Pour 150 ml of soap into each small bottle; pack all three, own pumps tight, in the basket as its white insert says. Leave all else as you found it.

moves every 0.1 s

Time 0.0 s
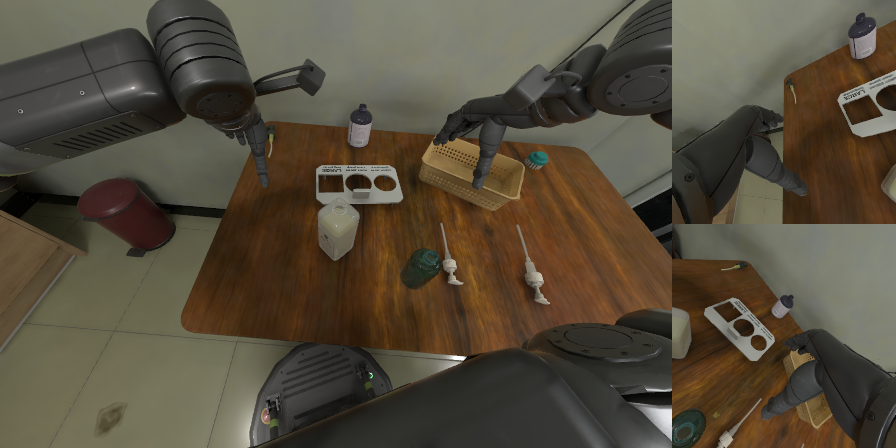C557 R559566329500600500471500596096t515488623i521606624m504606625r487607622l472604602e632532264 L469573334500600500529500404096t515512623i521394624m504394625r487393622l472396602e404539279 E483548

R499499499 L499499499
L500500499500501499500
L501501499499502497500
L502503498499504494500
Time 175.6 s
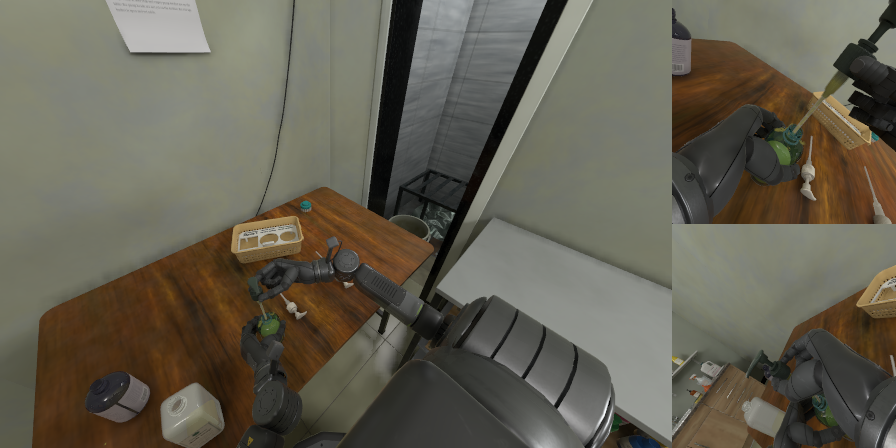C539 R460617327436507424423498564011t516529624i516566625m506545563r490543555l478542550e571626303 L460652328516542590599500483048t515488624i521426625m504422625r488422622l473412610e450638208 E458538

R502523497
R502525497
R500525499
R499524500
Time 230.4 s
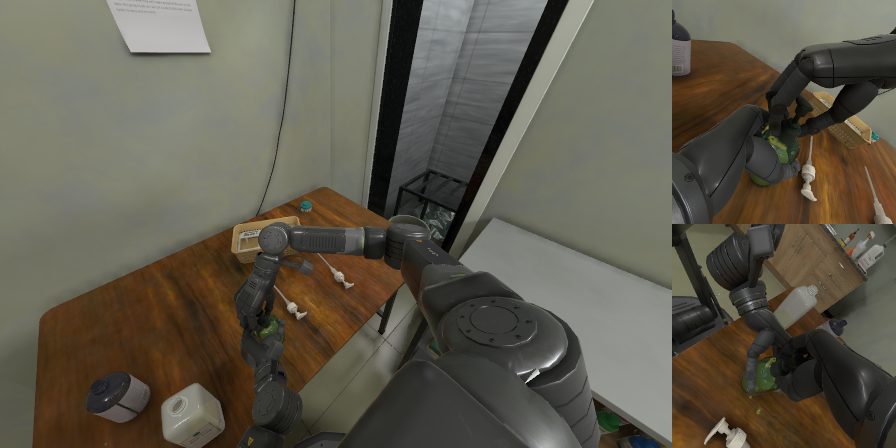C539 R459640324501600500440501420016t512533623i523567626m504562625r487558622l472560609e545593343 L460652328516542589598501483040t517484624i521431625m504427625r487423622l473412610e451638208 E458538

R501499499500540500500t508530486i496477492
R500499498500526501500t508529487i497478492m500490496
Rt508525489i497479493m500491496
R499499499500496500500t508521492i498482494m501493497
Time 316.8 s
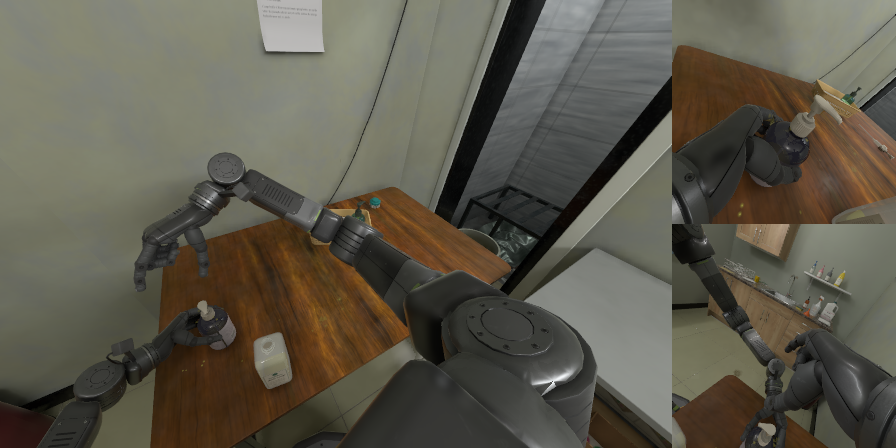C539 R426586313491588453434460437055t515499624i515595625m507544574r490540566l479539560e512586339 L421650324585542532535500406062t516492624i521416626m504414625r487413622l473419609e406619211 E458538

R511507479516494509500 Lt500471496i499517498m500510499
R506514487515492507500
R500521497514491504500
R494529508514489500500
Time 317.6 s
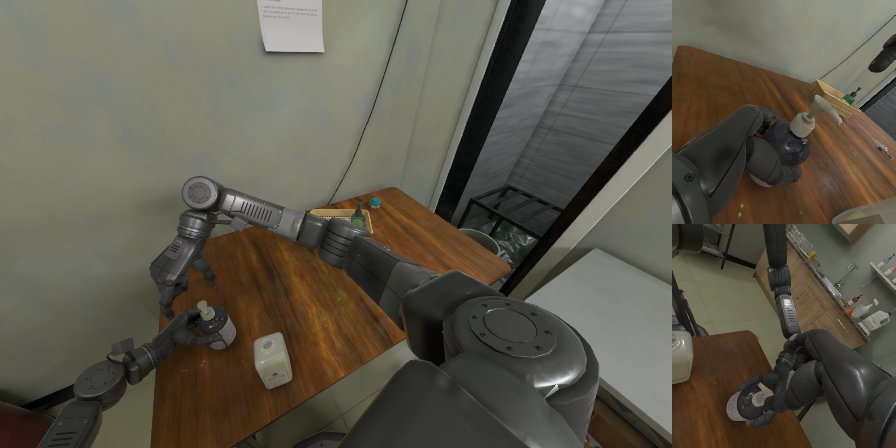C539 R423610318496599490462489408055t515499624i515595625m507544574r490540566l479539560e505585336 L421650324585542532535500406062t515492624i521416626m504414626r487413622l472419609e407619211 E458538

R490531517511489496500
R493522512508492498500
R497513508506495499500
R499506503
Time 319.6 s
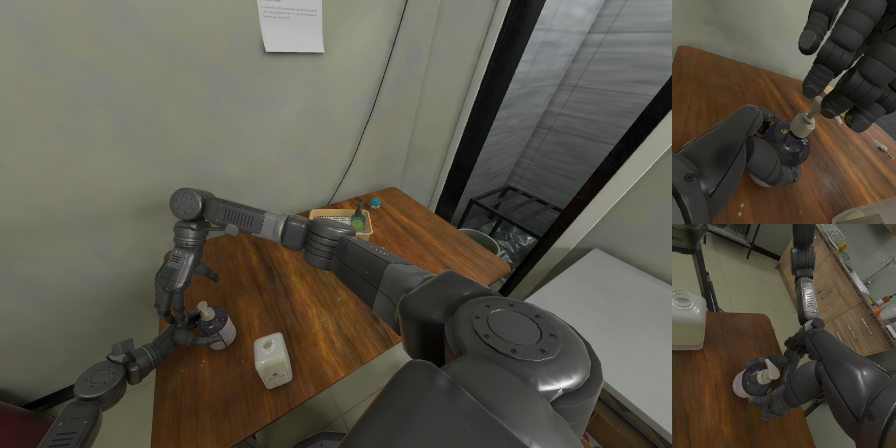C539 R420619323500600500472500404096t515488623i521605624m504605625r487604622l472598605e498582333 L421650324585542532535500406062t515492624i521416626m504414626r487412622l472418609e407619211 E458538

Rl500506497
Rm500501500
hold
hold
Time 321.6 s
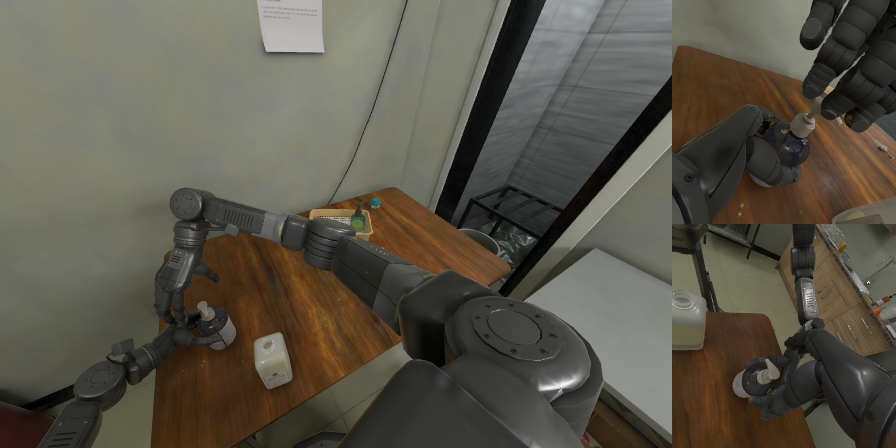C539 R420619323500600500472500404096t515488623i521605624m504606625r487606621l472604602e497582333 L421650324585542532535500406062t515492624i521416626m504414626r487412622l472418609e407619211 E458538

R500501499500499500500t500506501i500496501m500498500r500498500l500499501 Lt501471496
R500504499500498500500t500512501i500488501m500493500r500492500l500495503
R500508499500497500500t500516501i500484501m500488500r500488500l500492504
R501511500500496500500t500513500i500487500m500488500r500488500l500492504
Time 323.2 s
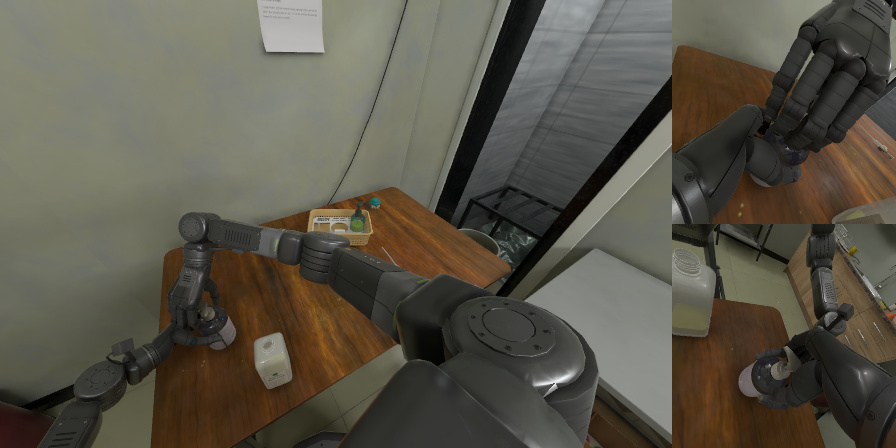C539 R420635323500600500478500402049t515515625i521579625m504580626r487580621l473582609e495588329 L421650324585542532535500406062t515492624i521416626m504414626r487413622l472418609e407619211 E458538

Rt500503500i500497500m500497500r500497500l500498500
Rt500509500i500492500m500491500r500492500l500492500
Rt500512500i500488500m500487500r500488500l500489500
Rt500512500i500488500m500487500r500488500l500489500
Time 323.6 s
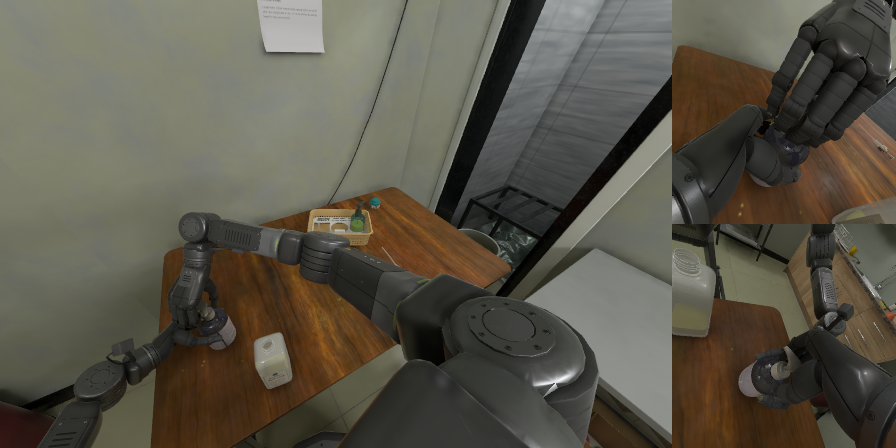C539 R420635323500600500478500402030t515524625i521570625m504569626r487570622l472573609e495588329 L421650324585542532535500406062t515492624i521416626m504414626r487413622l472418609e407619211 E458538

Rt501506499i500497500m500498499r500493500
Rt503524492i500488497m500493497r500494500l500494500
Rt505540481i499479492m500490495
Rt506546473i499472488m501486494
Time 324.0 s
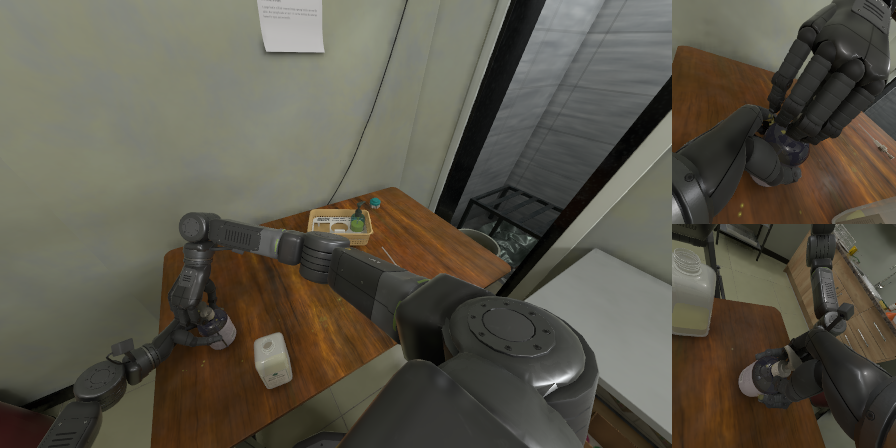C539 R420635324500600500478500402019t516532623i521567625m503565624r487563622l472566609e495588329 L421650324585542532535500406062t515492624i521416626m504414626r487413622l472419609e407619211 E458538

R501499499500503500500t506543475
R501499499500516500500t506544472i499470486m501486494
R501499499500532500500t505541476i499471488m501487495 L501500500500500500500
R502499499501546500500t505536481i498477491m500488495e545518515
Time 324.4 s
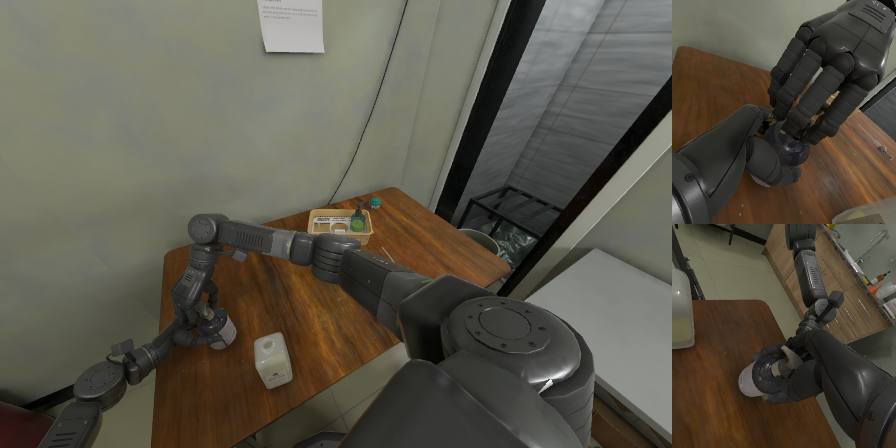C539 R420635324500600500451500413016t512534622i529565625m504565624r487563622l472565609e501591331 L421650324585542532535500406062t515493624i521416625m504414626r487413622l473419609e407619211 E458538

R503499499501552500500t507529486i494481493m500489496
R502499497500554501500t509521491i492485495m500492497
R501499498500554501500t510515495i496488496m501494498e532523498
R501499498500553500500t508513496i497489497
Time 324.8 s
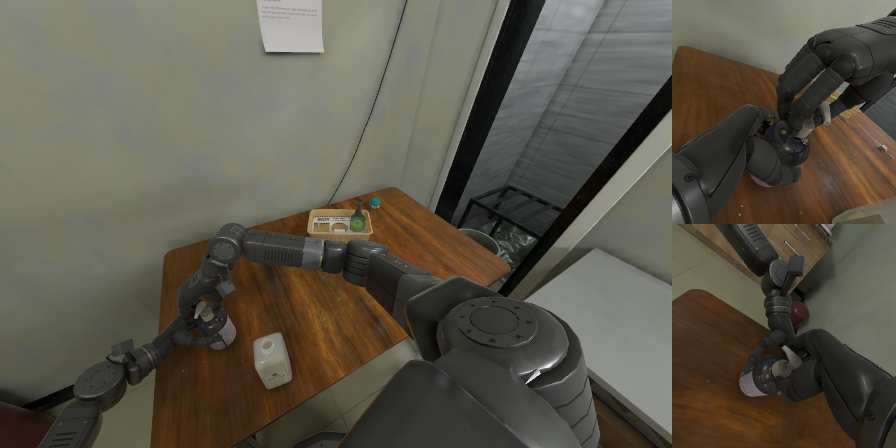C539 R425636324500600500405500469019t514532623i523568625m503564624r487563622l472565609e522599335 L425651324585542532535500406062t515493624i521416625m504414626r487413622l473419609e410620211 E458538

R500499498500554500500i497486495
R500499497500555500500t505519493i498484495e499520485
R500499497500554500500t504527489i498480493m501494497
R500498498500539500500t505531486i498478492m501493497
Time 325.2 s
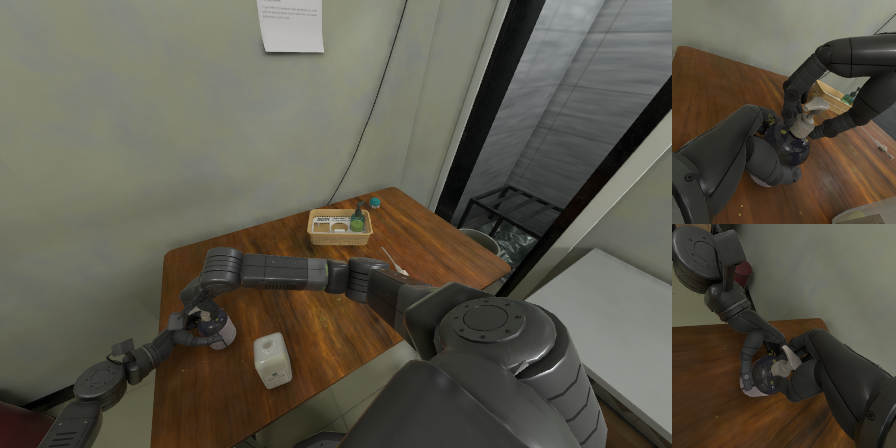C539 R425636323500600499408500540019t515532623i522567625m503564624r487563622l472565609e523607329 L425651324585542532535500406062t515493624i521416625m504414626r487413622l473419609e411619211 E458538

R500498499501519500500t506533484i498477491m501492496
hold
Rt505527489i498479493m502493497
Rt503520493i498482495m502494498
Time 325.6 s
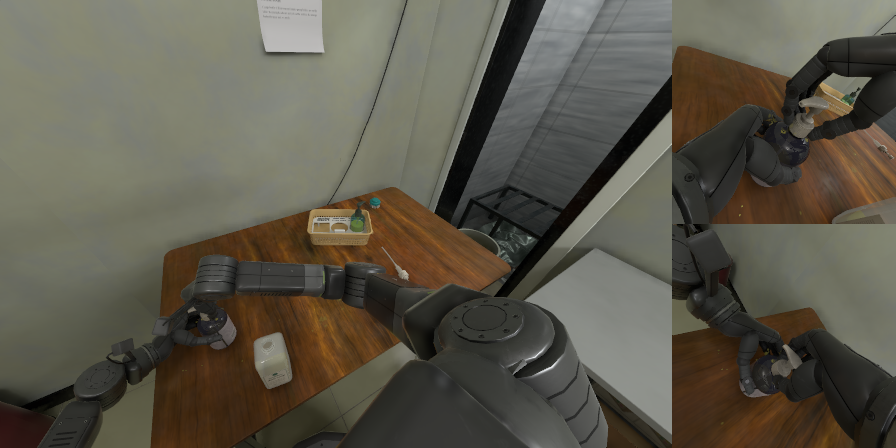C539 R420635323500600500412500547018t516533623i522568625m503564624r487563622l472565609e517608327 L421650324585542532535500406062t515492624i521416625m504414626r487413622l473419609e407619211 E458538

R500499499500502500500t503518493i498483495
R500499498500518499500t503517494m501495498
R500500498500538499500t503516494i499484495
R500499498500550500500t503520493i499482494
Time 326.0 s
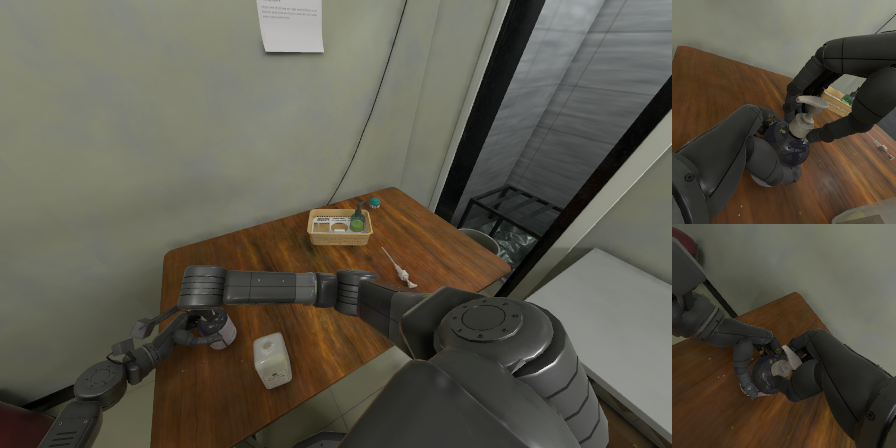C539 R424636323500600500432500574019t516532623i522568625m503564624r487563622l472565609e517611324 L425651324585542532535500406062t515492624i521416625m504414626r487413622l473419609e410619211 E458538

R500499498500551500500i499484495
R500499498501536500500t501509497i499493498m500498499
R501499498501517499500t501500500i499501500m500501500e485498492
Rt501499500i499501500m500501500r500501500l500501500
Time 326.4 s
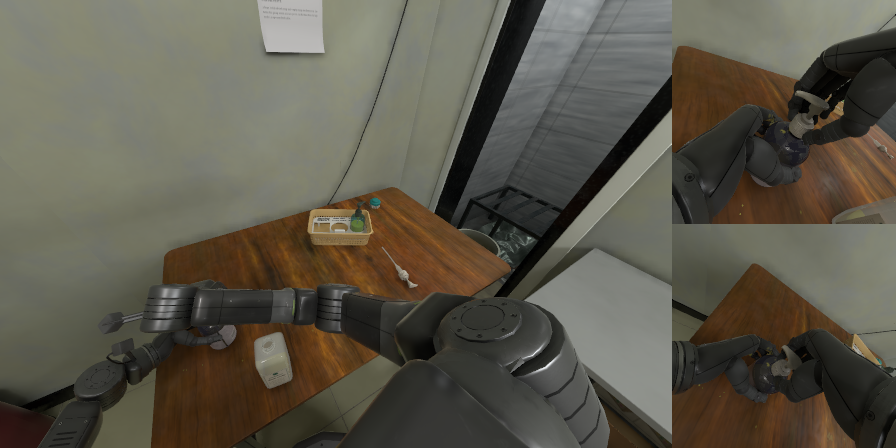C539 R420635322500600500467500594021t515531623i522570625m503565624r487563622l472565609e502612315 L421650324585542532535500406062t515492624i521416625m504414626r487413622l473419609e407619211 E458538

Rt501498500i499502500m500502500r500503500l500503500
R501499500t500498500i499502500m500502500r500504500l500504500
Rt500495500i500504500m500505500r500506500l500506500
Rt500488501i500509500m501512500r500513500l500513500
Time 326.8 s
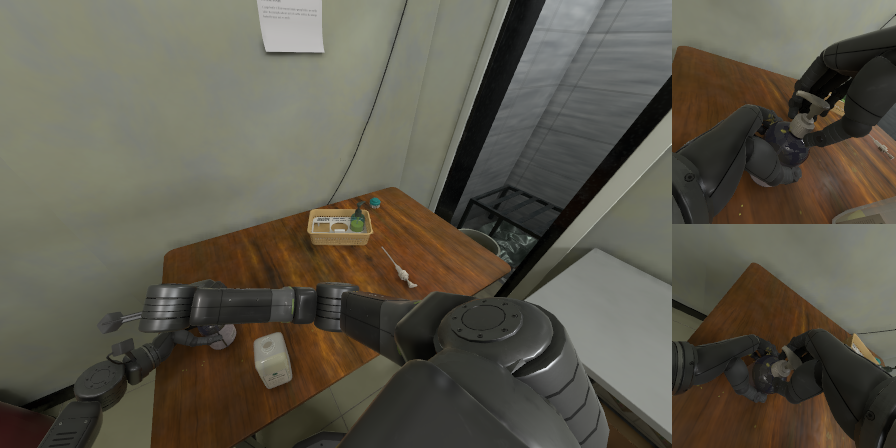C539 R420635322500600500467500594029t515527623i521573625m503569624r487568622l472571609e502611316 L421650324585542532535500406062t515492624i521416625m504414626r487413622l473419609e407619211 E458538

Rt500483501i500513500m501516501r500515500l501513500
Rt500483501i500513500m501514501r500516500l501513500
Ri500507500
Ri500502500
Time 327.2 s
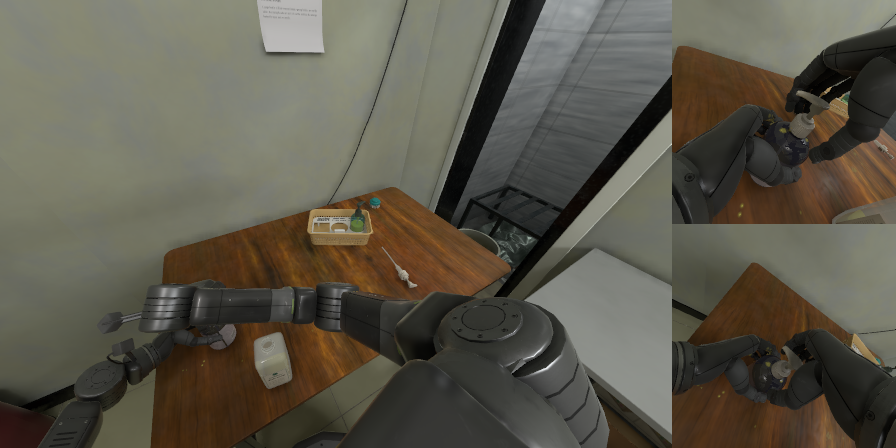C539 R420635322501600500467500594062t515509624i521587626m504585625r487586622l473586610e502611316 L421650324585542532535500406062t515492624i521416625m504414626r487413622l473419609e407619211 E458538

Rl500503500
Rm500501500
R501499500500499500500
R501499500500488500500
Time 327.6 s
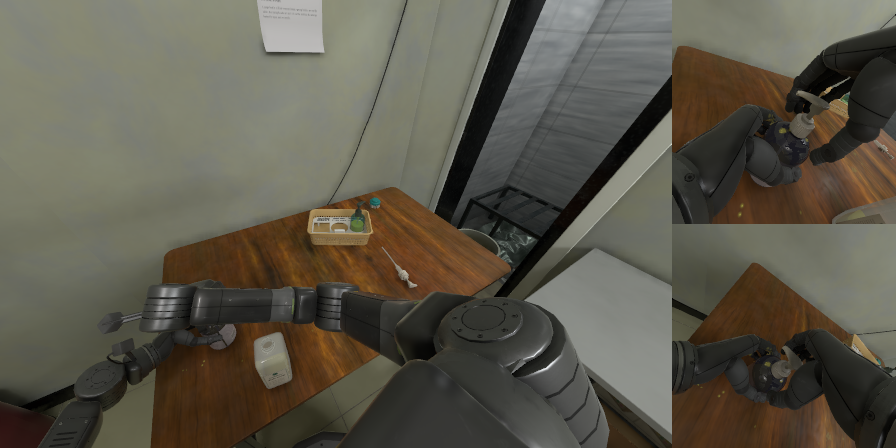C539 R420635322501600500466500594063t515508624i521586626m504586625r487586622l473589609e502611316 L421650324585542532535500406062t515492624i521416625m504414626r487413622l473419609e407619211 E458538

R501499501500473500500
R502500501500459500500
R502499501499452501500
R502499501499448501500e534486528
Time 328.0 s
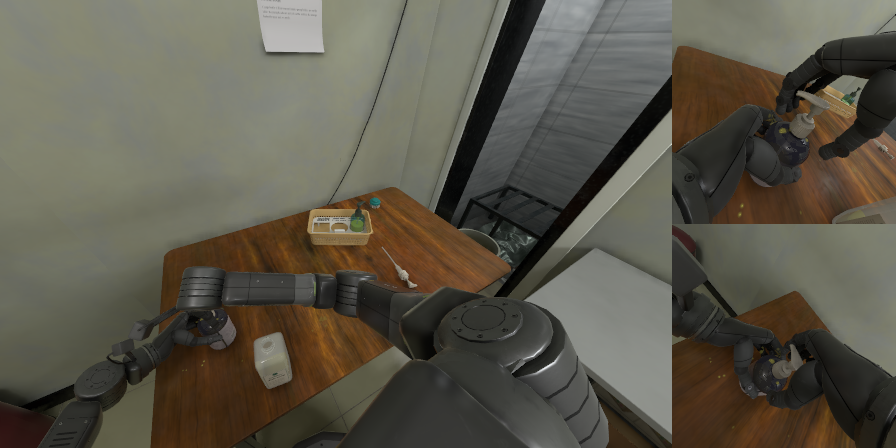C539 R420635323501600500420501560063t515508624i521586626m504586625r487586622l473589609e512610323 L421650324585542532535500406062t515492624i521416625m504414626r487413622l473419609e407619211 E458538

R501498501499447501500
R501499501500447500500 Lt500471496i499516498l499501501
R500498501499447501500
R500498501499447501500
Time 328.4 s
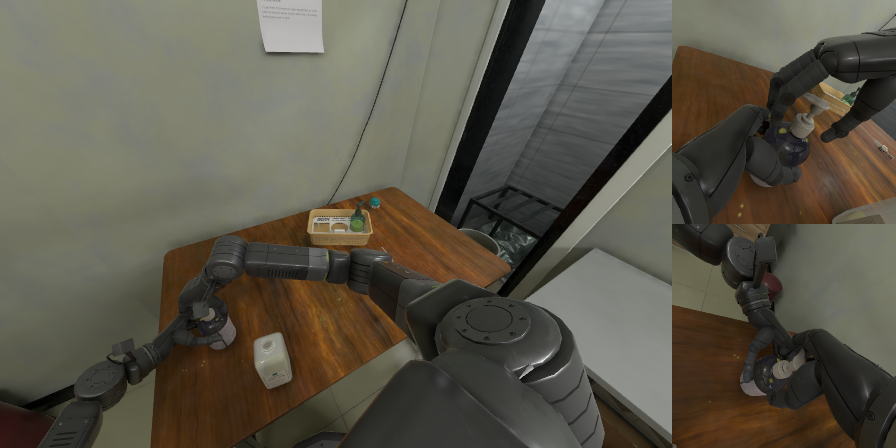C539 R420635323501600500400501491063t515508624i521586626m504586625r487586622l473589609e520603333 L421650324585542532535500406062t515492624i521416625m504414626r487413622l472419610e406619211 E458538

R499498501499448501500
R499498500499447501500
R499498500499447501500t500502500i500499500m500498500r500498500
R499498500500447501500t500507500i500493500m500493500r500493500l500495500
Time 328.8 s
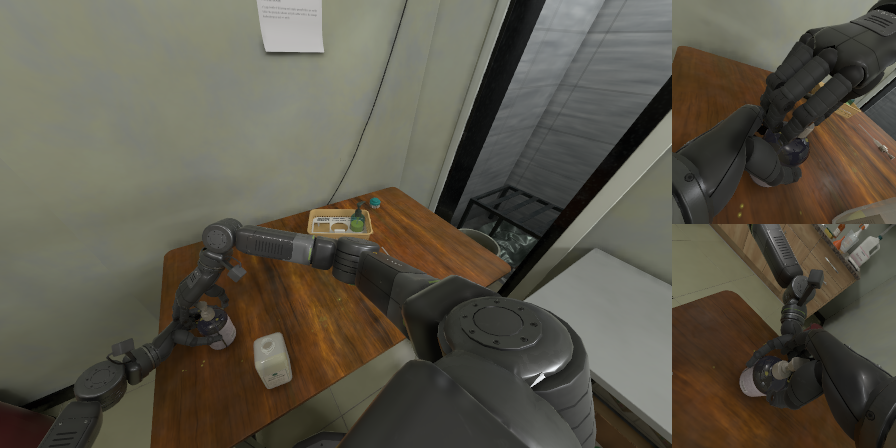C539 R420635324500600500431500427062t515509624i521586626m504585625r487585622l473588609e512596334 L421650324585543532535500406062t515492624i521416625m504414626r487413622l472419610e406619211 E458538

R499498499500447500500t500511500i500489500m500489500r500489500l500490500 Ll501500500
R499498499500451500500t500504500i500499500m500499500r500495500l500494499
R499498499500457501500t501522496i499490498m500494498r500495500l500495499
R500499499500470501500t499501500i500496500m500497500l499500500
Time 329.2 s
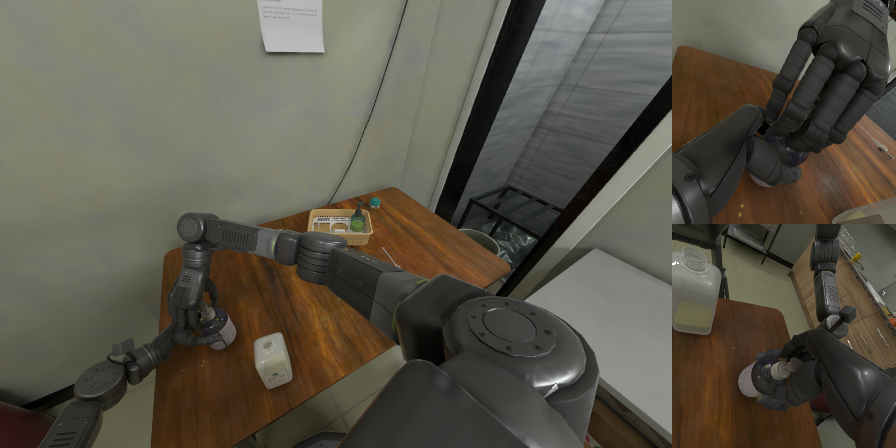C539 R420635323499600500489500401037t516524623i521575625m504577625r487577622l473579609e494587328 L421650324585542532535500406062t515492624i521416625m504414626r487413622l472418610e407619211 E458538

R501499499500483500500t500508499i500493500m500495500l500497500
Rt499493502i500501501m500499501l500498500
R501499500501498500500t500496501i500501500
R501499501501499500500
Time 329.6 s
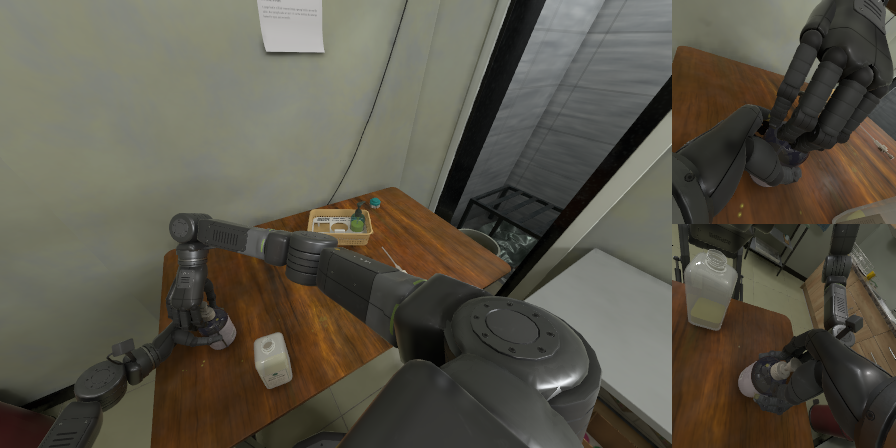C539 R420635323500600500499500400039t515520625i521574625m504575625r487575622l473577609e489584326 L421650324585542532535500406062t515492624i521416625m504414626r487413622l472418610e407619211 E458538

hold
hold
hold
hold
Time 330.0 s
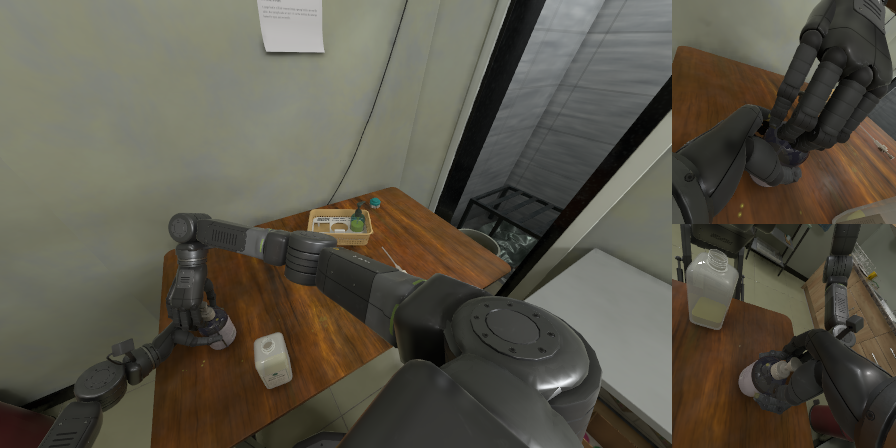C539 R420635323500600500499500400040t515519625i521574625m504575625r487575622l473577609e488584326 L421650324585542532535500406062t515492624i521416625m504414626r487413622l472418610e407619211 E458538

Rt500502500i500499500m500499500r500498500l500499500
R500499500500501500500t500506500i500493500m500493500r500493500l500493500
Ri500489500m500489500r500489500l500489500
R500498500500503500500t500506500i500495500m500495500r500495500l500495500
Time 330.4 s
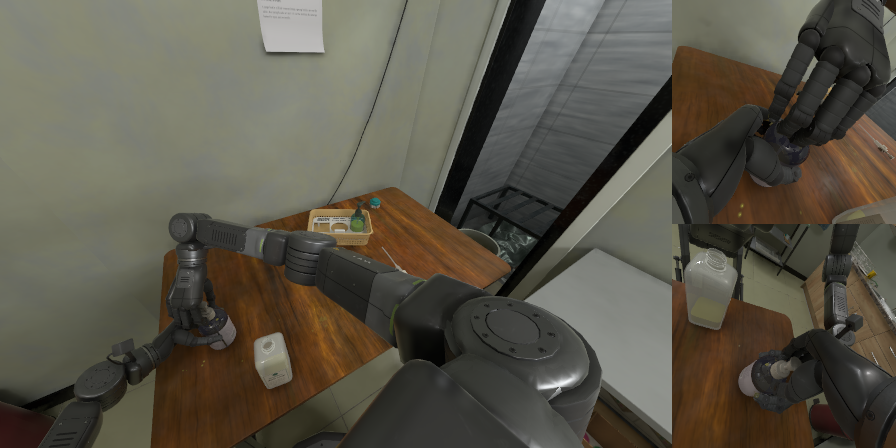C539 R419635324500600500498500400028t515525625i521568626m504567626r487567622l472569609e488584325 L421650324585542532535500406062t515492624i521416625m504414626r487413622l472418610e407619211 E458538

R501498500500515500500t500505500m500495500r500495500l500495500
R502499500500530500500t500505500i500501500 Lt499472496m501510498
R503500500500543500500t501514496i499490498m500495499r500494500l500494500
R503500500500549501500t503530487i499481494m500492496e551523518
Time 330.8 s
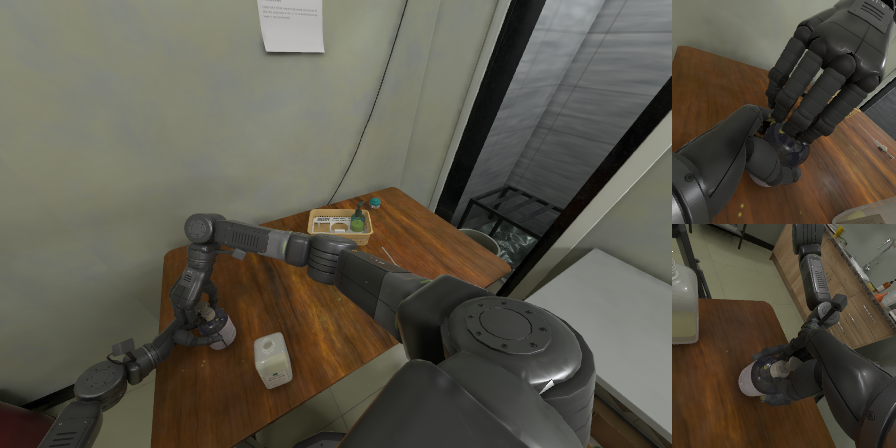C539 R420635324500600500456501410021t514530624i521567626m504564625r487562622l472564609e499590330 L421650324585542532535500406062t515492624i521416625m504414625r487413622l472418610e407619211 E458538

R503499499500553501500t506541478i499474490m500488494
R503499499500553500500t505533484i499477492m501491496
R502499498500553500500t505525490i499479493m501491497r500498500l500498500
R501499498500553500500t505519493i499483495m501493498
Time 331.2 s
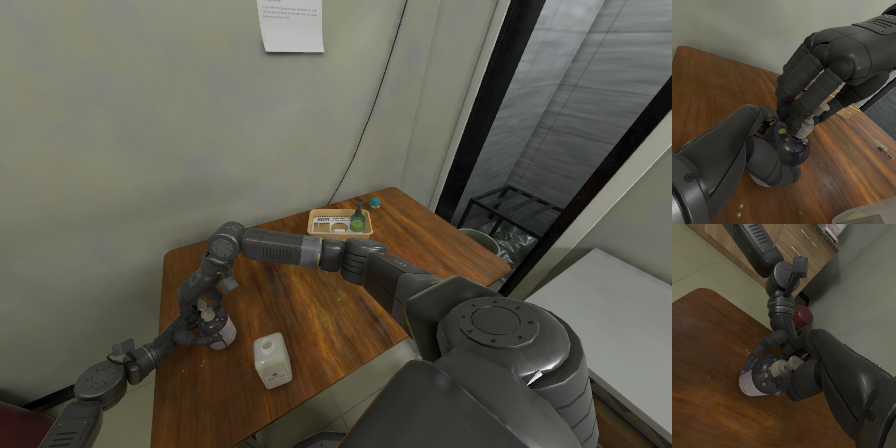C539 R425636324500600500407501463018t513532623i522567626m504563625r487559622l472562609e521598335 L426651324585542531535500406062t515493624i521416625m504414625r487413622l472418610e411619211 E458538

R501499497500553500500t505516495i499485496m500494498 L500499499
R500499497500553500500t504511497i498488497m500496499
R500499497501553500500t504508498i498490498m500497499
R499499497501554500500t504506498i499491498m500498499
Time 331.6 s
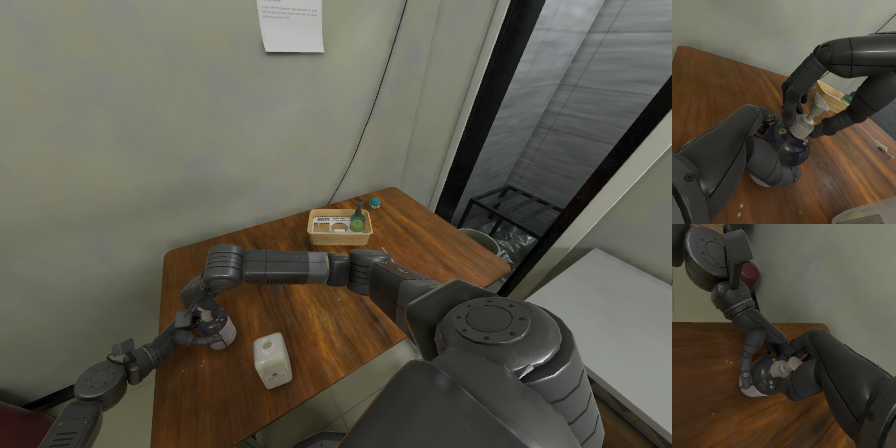C539 R425636324500600500406500534020t514530624i521567626m504563625r487559622l472561609e524604332 L426651324585542531535500406062t515493624i521416625m504414625r487413622l472418610e410619211 E458538

R499500497500554500500i500492498
R499500498500553500500i500491498
R500499498501551499500t503513496i499489497m500497499
R500499498501547498500t503513497i499491498
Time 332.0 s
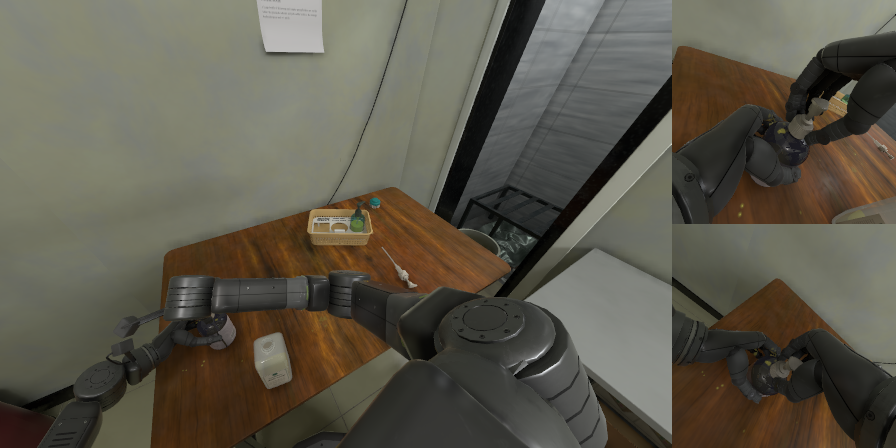C539 R420635323499600500451500587020t515529624i521566626m504562625r487559622l472561609e508609322 L421650324585542532535500406062t515493624i521416625m504415625r487413622l472418610e406619211 E458538

R500499498501530499500t501504499i500497499m500499500
R501499498500513499500t500499500i500501500m500501500r500501500l500501500
Rt500498500i500502500m500502500r500502500l500502500
Rt500498500i500502500m500503500r500503500l500503500
